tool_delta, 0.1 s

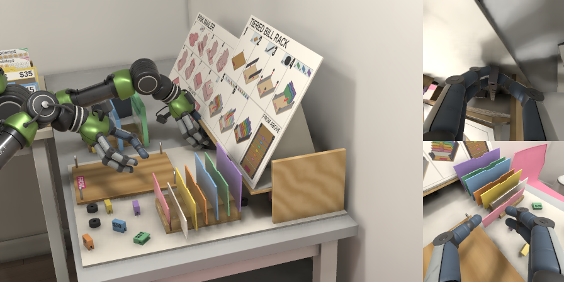R -199 581 1220, 77 54 -34, -39 -3 -92, 40, tips 0 -29 145, 12 28 147, -12 28 146. L -52 662 1481, 51 80 -31, 41 10 91, 7, tips 0 13 144, 12 -11 146, -12 -11 146. Base. Camera 691, -2 41 91, 100 5 0

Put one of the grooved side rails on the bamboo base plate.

R500500500500500500499t500499500i500500500m500500500 L502501498510501514493t500469481i500527485m500529483 B500500500
